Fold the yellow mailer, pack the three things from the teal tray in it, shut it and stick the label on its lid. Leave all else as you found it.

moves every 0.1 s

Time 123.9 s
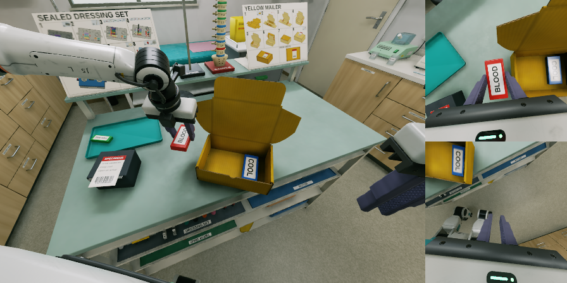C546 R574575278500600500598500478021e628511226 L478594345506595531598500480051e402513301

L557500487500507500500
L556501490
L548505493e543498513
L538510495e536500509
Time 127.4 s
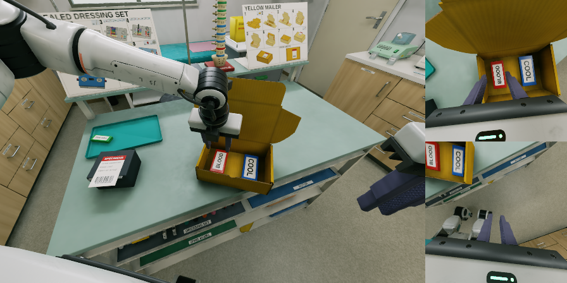C546 R574575278500600500598500478021e628511226 L502599339508595530597500476054e426513310

L457488510500495500500
L451497513500493501500
L454501513500488501500e470499489
L461501511500484500500
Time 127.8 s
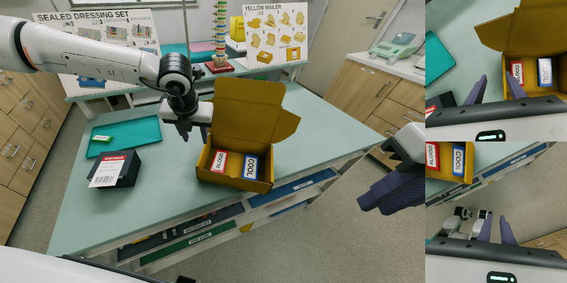C546 R574575278500600500598500478021e628511226 L483596344504595531599500487054e410512305

L465500509500483500500
L465501509500482501500
L465501509500482501500
L465500509500482500500
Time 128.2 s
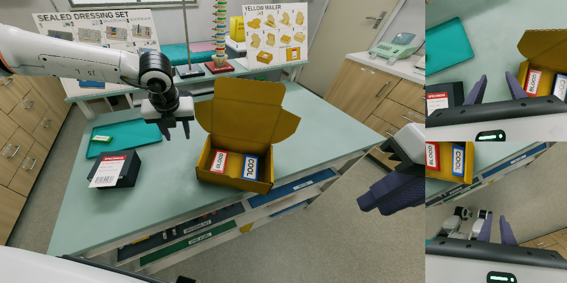C546 R574575278500600500598500478021e628511226 L467597348496595531599500514054e403513301

L464500510500482500500
L465500510500482500500e489500493
L466500509500482501500
L465500509500482501500
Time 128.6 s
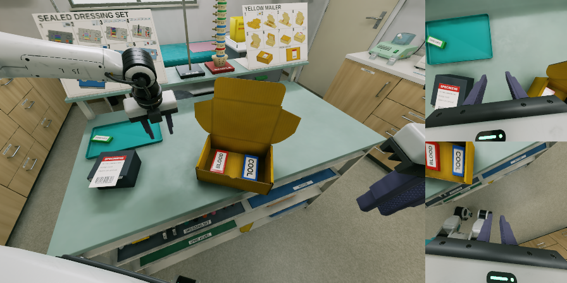C546 R574575278500600500598500478021e628511226 L452597353488595528591500541054e397514298

L465501509500482500500
L465501509500482500500
L465500509500482500500
L465500509500482501500
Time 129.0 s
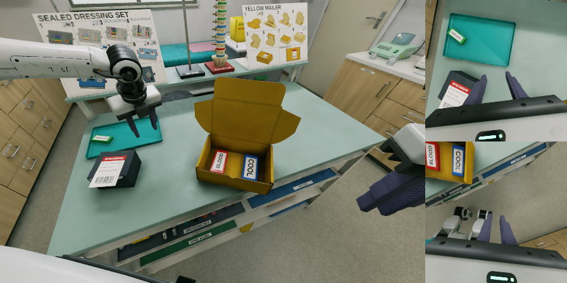C546 R574575278500600500598500478021e628511226 L436597357481595524576499564054e392516295

L466500509500482501500e497499497
L466500510500482500500e495504497
L466500510500482500500e493512498
L465501509500482500500e495510499
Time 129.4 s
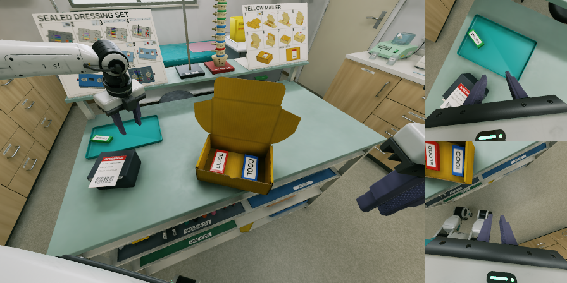C546 R574575278500600500598500478021e628511226 L421597361475595517556500583054e389519294

L465500509501482501500
L465500509501482501500
L465500510500482500500
L465501509500483500500
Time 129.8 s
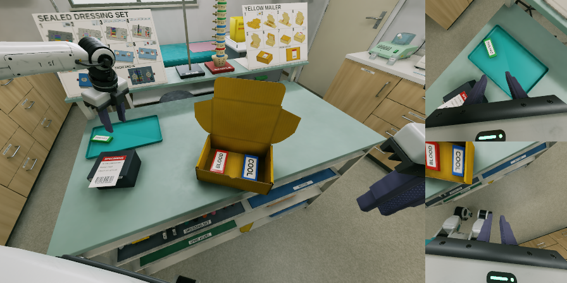C546 R574575278500600500598500478021e628511226 L405597365471595509530500595054e389521294

L466505509500486501500
L467511509500489501500
L469519509500494500500
L471523508501498500500
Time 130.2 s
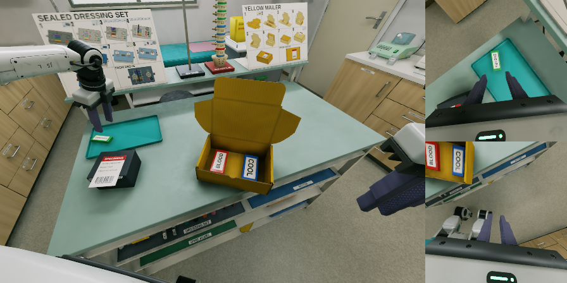C546 R574575278500600500598500478021e628511226 L391602369470595504514501599054e390525296

L477520506
L485513504
L493506502
L498502501
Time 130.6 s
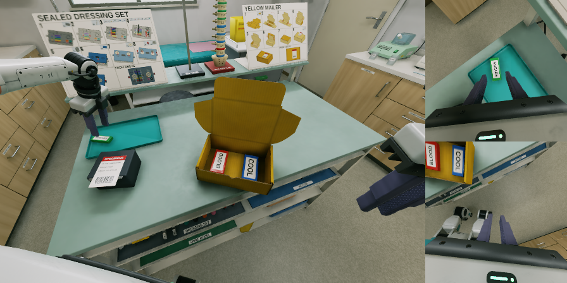C546 R574575278500600500598500478021e628511226 L384608371470595504513500599054e389528296

hold
hold
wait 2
L501499500
hold
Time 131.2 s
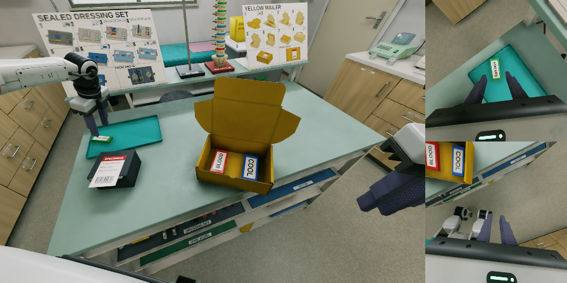C546 R574575278500600500598500478021e628511226 L384608371470595505514500599054e389528296

hold
hold
L498505500
L496511500
L494518501
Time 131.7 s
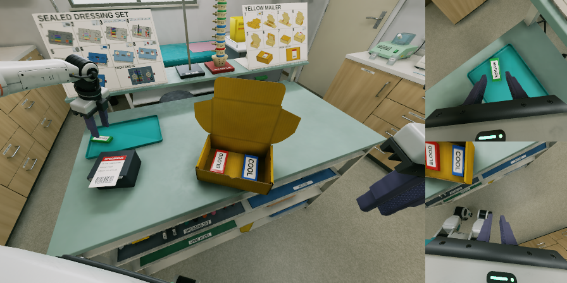C546 R574575278500600500598500478021e628511226 L383610371470595504514500599054e389529296

L493522502
L493522501
L494520501
L496515501
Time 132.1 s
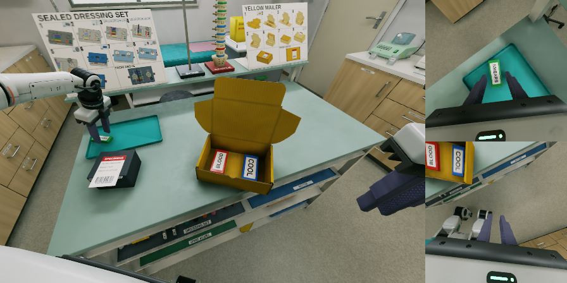C546 R574575278500600500598500478021e628511226 L380620372470595504513500599054e391533298

L497509501
L499504501
L500501500
hold
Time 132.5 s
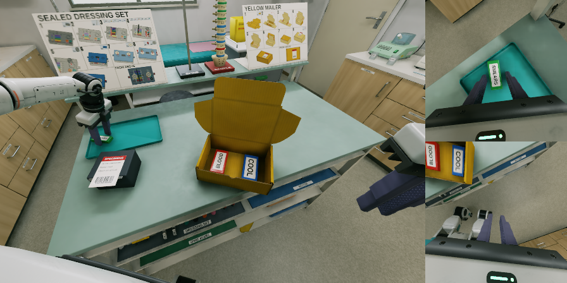C546 R574575278500600500598500478021e628511226 L379622372470595504514500599054e391535298

L500500500500500500497
L500500500e502497502
hold
hold
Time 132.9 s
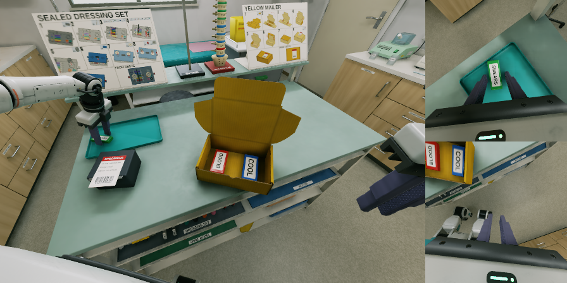C546 R574575278500600500598500478021e628511226 L379622372470595504514500599051e391534298

L500500500500500500497
hold
L500500500500500500497
hold
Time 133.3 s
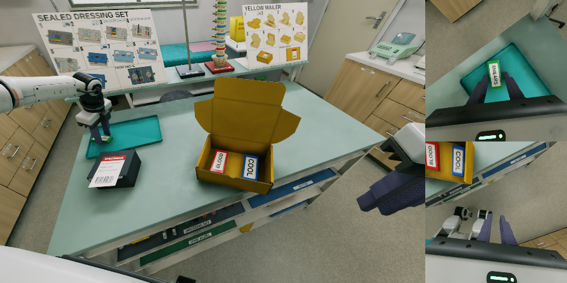C546 R574575278500600500598500478021e628511226 L379622372470595505514500599045e391534298

L500501499500500500497
hold
L499500500500500500497
hold
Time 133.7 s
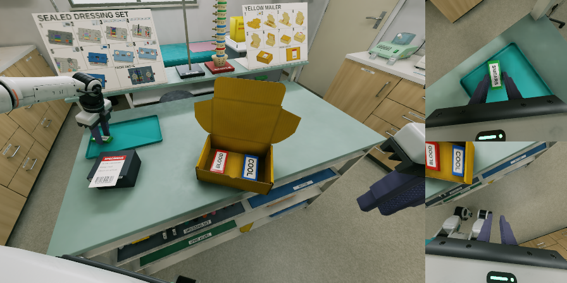C546 R574575278500600500598500478021e628511226 L379622372470595505514500599039e391534298

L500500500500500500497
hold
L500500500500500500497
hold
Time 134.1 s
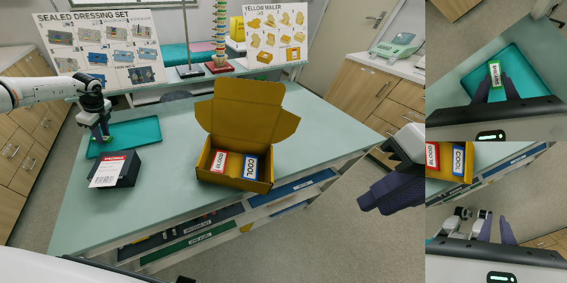C546 R574575278500600500598500478021e628511226 L379622372470595505514500599033e391534298

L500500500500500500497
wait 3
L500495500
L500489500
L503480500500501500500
